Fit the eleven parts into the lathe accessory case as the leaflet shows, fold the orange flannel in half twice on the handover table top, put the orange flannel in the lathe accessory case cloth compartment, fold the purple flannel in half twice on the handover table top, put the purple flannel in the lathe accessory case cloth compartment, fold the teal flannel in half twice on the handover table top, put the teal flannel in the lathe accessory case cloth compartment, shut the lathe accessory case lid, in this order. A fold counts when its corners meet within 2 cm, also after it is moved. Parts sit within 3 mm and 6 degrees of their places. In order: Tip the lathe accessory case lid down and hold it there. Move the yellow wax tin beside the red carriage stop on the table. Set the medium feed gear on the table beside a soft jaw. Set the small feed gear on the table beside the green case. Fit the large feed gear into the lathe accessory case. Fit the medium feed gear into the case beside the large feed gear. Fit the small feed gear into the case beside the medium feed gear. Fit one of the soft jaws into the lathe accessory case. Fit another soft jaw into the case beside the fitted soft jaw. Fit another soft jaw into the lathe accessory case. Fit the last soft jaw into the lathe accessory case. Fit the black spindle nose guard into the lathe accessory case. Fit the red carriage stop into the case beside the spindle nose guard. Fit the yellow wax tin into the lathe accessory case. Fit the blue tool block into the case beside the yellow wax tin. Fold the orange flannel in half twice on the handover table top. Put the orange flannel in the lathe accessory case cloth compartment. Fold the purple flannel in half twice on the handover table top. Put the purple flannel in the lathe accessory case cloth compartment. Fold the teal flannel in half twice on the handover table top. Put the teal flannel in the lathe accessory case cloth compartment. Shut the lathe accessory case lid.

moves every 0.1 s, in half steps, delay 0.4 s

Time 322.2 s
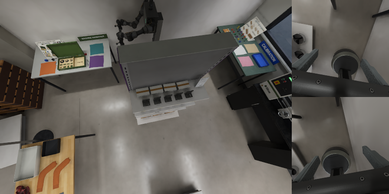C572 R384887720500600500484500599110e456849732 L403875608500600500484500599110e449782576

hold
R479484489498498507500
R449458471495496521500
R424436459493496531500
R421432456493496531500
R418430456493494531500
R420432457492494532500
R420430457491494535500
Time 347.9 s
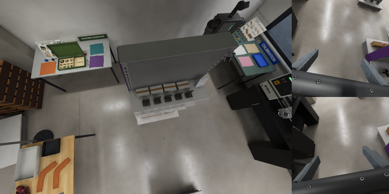C572 R820865525527564428404513475110e784867631 L898875548496570428401489495110e902869660

B552500500
B555500500
B558500500
B561500500
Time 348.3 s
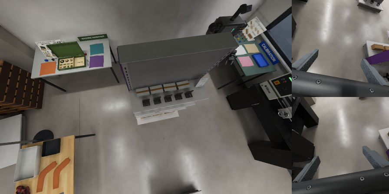C572 R822865507527564428404513475110e786867613 L901875530496570428401489495110e904869642

B563500499
B565500499
B567500500
B568500500
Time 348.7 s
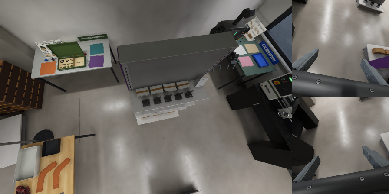C572 R826865484527564428404513475110e790867591 L904875507496570428401489495110e908869620

B571500500
B572500500
B574500500
B575500500
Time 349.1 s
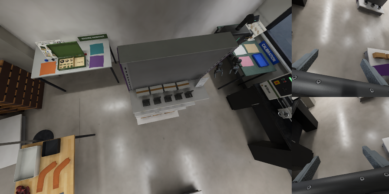C572 R830865457527564428404513475110e793867565 L908875480496570428401489495110e912869594

B576500500
B579500500
B580500499
B580500499
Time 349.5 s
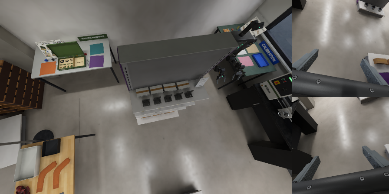C572 R834865427527564428404513475110e798867536 L912875450496570428401489495110e916869564

B581500500
B580500500
B581500500
B581500500
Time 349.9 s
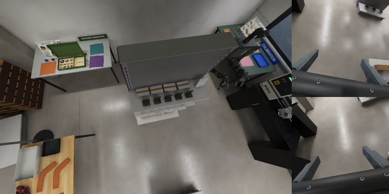C572 R838865396527564428404513475110e802867504 L917875418496570428401489495110e921869533

B582500500
B580500500
B581500500
B581500500
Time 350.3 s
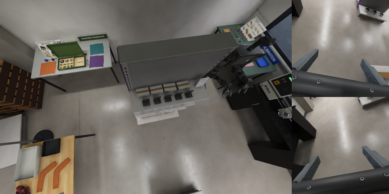C572 R843865363527564428404513475110e807867471 L922875386496570428401489495110e925869500

B579500499
B580500499
B578500500
B577500500
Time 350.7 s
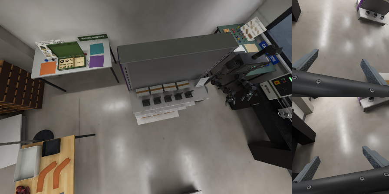C572 R848865330527564428404513475110e812867438 L927875352496570428401489495110e930869466

B576500500
B574500500
B572500500
B572500500
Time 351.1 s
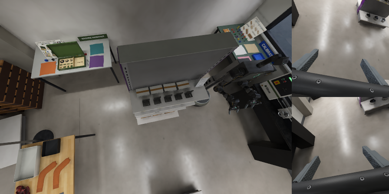C572 R853865298527564428404513475110e817867406 L931875320496570428401489495110e935869435

B569500500
B567500500
B564500500
B562500500
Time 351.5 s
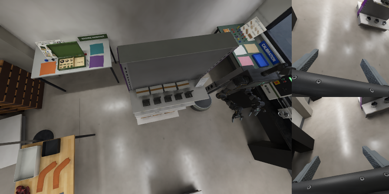C572 R857865268527564428404513475110e821867376 L935875290496570428401489495110e939869404

B559500500
B558500499
B555500499
B552500500
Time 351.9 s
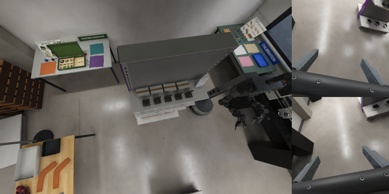C572 R861865240527564428404513475110e825867348 L939875263496570428401489495110e943869377

B549500500
B547500500
B543500500
B540500500
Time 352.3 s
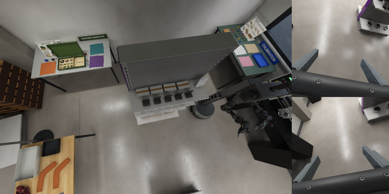C572 R864865218527564428404513475110e828867325 L943875240496570428401489495110e947869353

B537500500
B533500500
B530500500
B526500500
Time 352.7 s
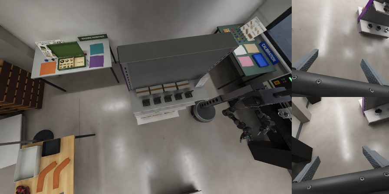C572 R867865199527564428404513475110e831867306 L945875222496570428401489495110e949869334

B523500500
B519500500
B516500500
B512500500
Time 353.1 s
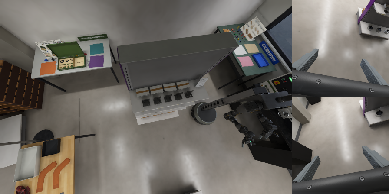C572 R869865186527564428404513475110e833867292 L947875208496570428401489495110e951869320

B509500500
B506500500
B503500499
B504500496
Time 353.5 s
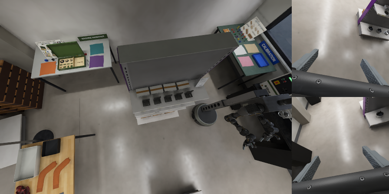C572 R870865178527564428404513475110e834867284 L948875201496570428401489495110e953869312

B509500491
B515500485
B521499479
L499502493 B526499473
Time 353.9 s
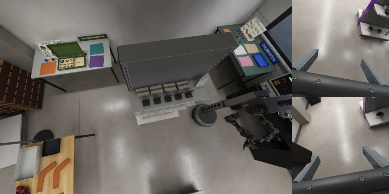C572 R870865176527564428404513475110e835867281 L948875199495570428401489495110e953869309

R497500497 B533499468
B538499465
B543498458
L499502499 B547498452
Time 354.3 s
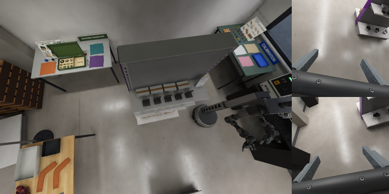C572 R863865171523564426403513480110e834867278 L943875190492570429401489500110e953869301

R497504497 B551497450
B556497446
B561496441
L497500497 B564496438
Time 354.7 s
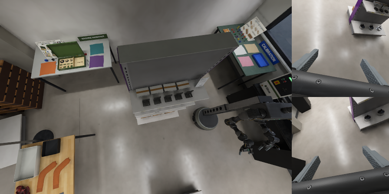C572 R848865159515564424401513491110e831867269 L929875169484569430401489511110e952869280

B567496436
B571495433
R497500500 B573495429
B575495427
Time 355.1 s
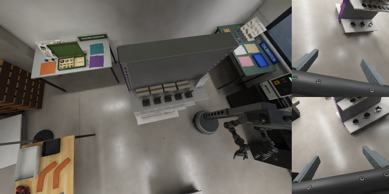C572 R823865144503564423401513507110e825867256 L905875141473570433404489527110e946869247

B575495427
B578494424
B579494422
B578494425
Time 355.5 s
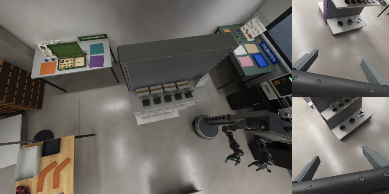C572 R790865131487564424404513526110e814867241 L869875112460570440412489545110e931869209

B578494425
B578494424
B577494426
B577494426
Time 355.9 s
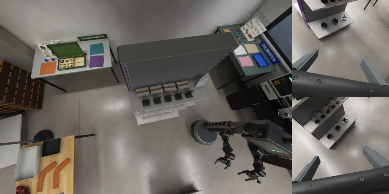C572 R751865125471564429412513547110e799867228 L824875089448570450423489563110e906869171

B575494428
B571495432
B569495434
B567495437
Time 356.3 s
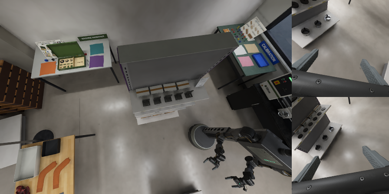C572 R712865129456564437425513565110e781867217 L775875077439570463439489579110e873869139

B562495440
B559496446
B555497451
B551497456
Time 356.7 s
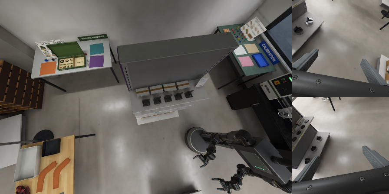C572 R676865139444564447440513579110e762867212 L728875075432570476457489589110e836869116

R503498500 B546497458
B541498464
L504498502 B537498470
R503498500 B531499476
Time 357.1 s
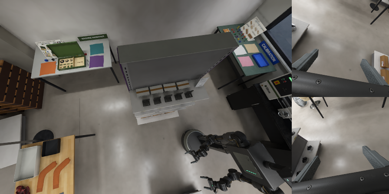C572 R650865153436564457453513588110e746867210 L690875081429570487472489595110e802869103

B526499480
B519500487
R504498499 L504498499 B514500490
B508500495
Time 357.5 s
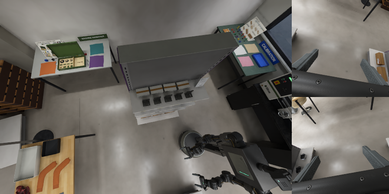C572 R633865165432564465464513593110e734867211 L664875090428570496484489598110e777869097

hold
hold
hold
hold
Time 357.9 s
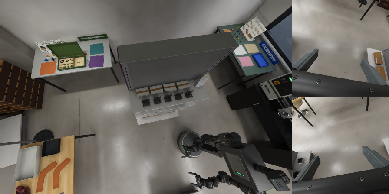C572 R626865169430564467468513594110e728867212 L654875093428570499487489599110e765869096

hold
hold
hold
L501500499
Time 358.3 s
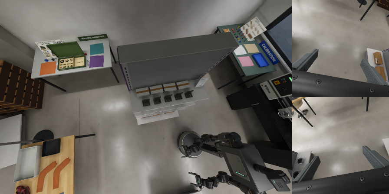C572 R626865169430564467468513594110e727867212 L654875093428570499487489599110e764869096

hold
hold
hold
B501500500
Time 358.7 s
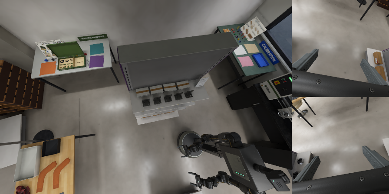C572 R626865170430564468468513594110e727867212 L654875093428570499488489599110e764869096

B505500500
B510500500
B514500501
B518500503
B523500503
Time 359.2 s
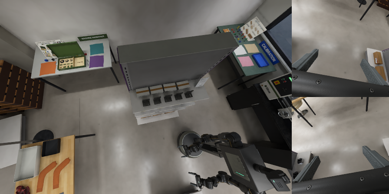C572 R626865170430564468468513594110e727867212 L654875093428570499488489599110e764869097

B528500504
B532500504
B537500504
B540501504
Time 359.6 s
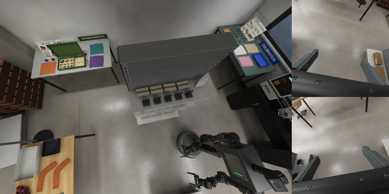C572 R621865169430564468469513594110e723867212 L649875093428570499488489599110e759869096

B545501504
B548501502
B553501500
B556501501
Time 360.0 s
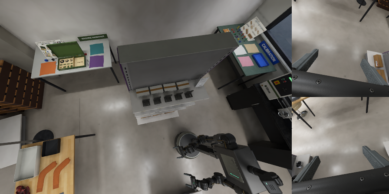C572 R608865167430564468469513594110e710867209 L636875090428570499488489599110e746869093

B558501500
B562500500
B565500499
B567500500
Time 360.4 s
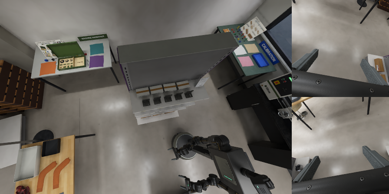C572 R589865161430564468468513594110e691867204 L618875085428570499488489599110e728869089

B569500501
B572500500
B575500500
B575500500
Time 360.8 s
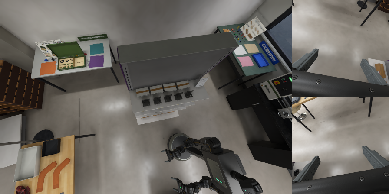C572 R568865157430564468468513594110e666867199 L597875080428570499487489599110e703869083

B578501501
B579501501
B580500500
B580500498
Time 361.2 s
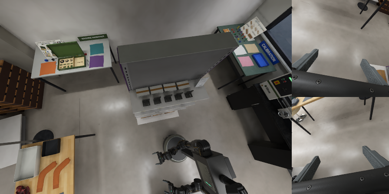C572 R536865149430564467468513594110e638867192 L565875073428570499487489599110e675869077

B580500500
B581500501
B580500500
B579500500
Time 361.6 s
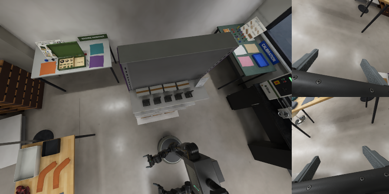C572 R505865141430564467468513594110e606867185 L534875065428570499487489599110e643869070

B579500501
B577500501
B578500501
B575500500
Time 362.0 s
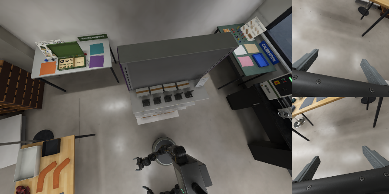C572 R472865134430564467468513594110e574867178 L501875058428570499487489599110e611869062

B575500500
B572500500
B570500501
B567500501
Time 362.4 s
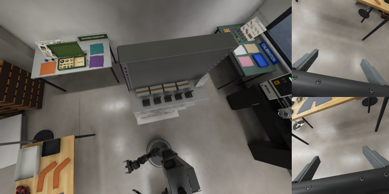C572 R441865127430564467467513594110e543867170 L470875050428570498487489598110e580869055

B564500501
B561500500
B559500500
B555500500
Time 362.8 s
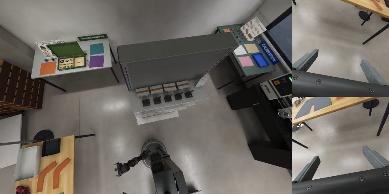C572 R412865120430564467467513594110e514867164 L441875043428570498487489598110e551869048

B551500500
B548500500
B544500501
B539500501
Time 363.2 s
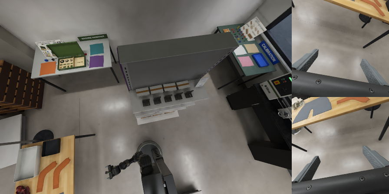C572 R387865114430564467467513594110e489867158 L417875038428570498487489598110e527869043

B535500500
B531500500
B527500500
B522500500
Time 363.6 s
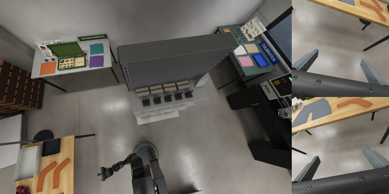C572 R368865109431564467467513594110e469867153 L397875033428570498487489598110e507869038

B518500500
B513500500
B508500500
hold
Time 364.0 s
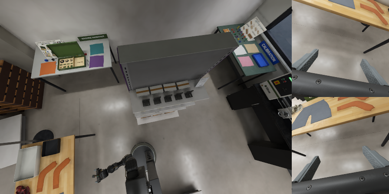C572 R355865106431564467467513594110e457867150 L384875030428570498486489598110e495869035

B503500497
B507500491
B513500483
B518500476
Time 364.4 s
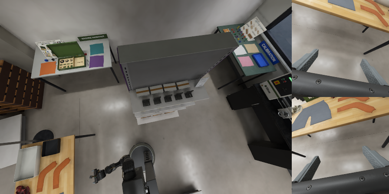C572 R349865105431564467467513594110e451867149 L379875028428570498486489598110e489869034

R493504501 B523500469
L496500501 B528499462
B533499455
R500500503 B538498450
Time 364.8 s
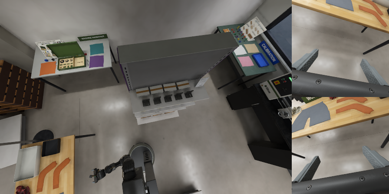C572 R348864108429563468469513594110e449867149 L376874031428569500489489599110e485869033

L497502503 B542498445
B547497438
B551497433
B555496428
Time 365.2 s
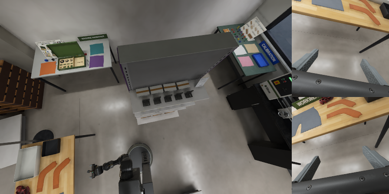C572 R338865121427564476479513597110e444867152 L358874042428569507499489599110e467869033

R498502504 B556496426
B560496421
B561495420
B565495414
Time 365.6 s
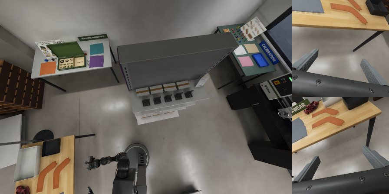C572 R326865146424564489496513599110e435867158 L331875064431569519516489598110e437869036

L500500503 B567494412
B567495413
B569494410
B568494412
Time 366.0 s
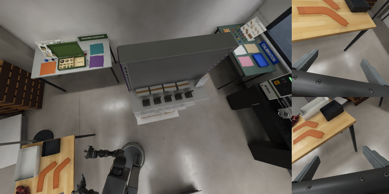C572 R317865180423564506518513598110e426867167 L304875099437570534537489592110e401869048

R504498502 B568494411
B566494413
B566494414
B564494417
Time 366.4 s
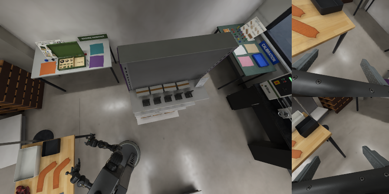C572 R315865221427564525542513590110e418867180 L282875146448570549559489580110e364869072

B562495420
B560495422
B557495426
B554496430
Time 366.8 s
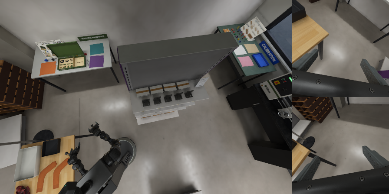C572 R325865261436564543563513576110e413867195 L274875197462570561578489562110e334869104

R501500499 B549496437
B546496441
B541497447
B538497454
